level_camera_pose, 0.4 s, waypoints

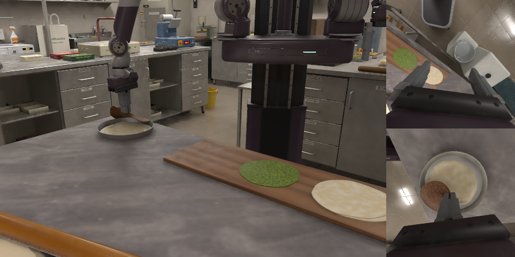R -247 322 1163, 3 100 4, -65 5 -75, 4. L 502 106 877, 0 100 0, 98 0 -18, 94. Base. Camera 408, 0 32 95, 100 1 0
R438580541503600504435505425004 L626526469500600500598500482094 B500500500

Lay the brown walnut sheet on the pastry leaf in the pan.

R431590533502600503434504425000
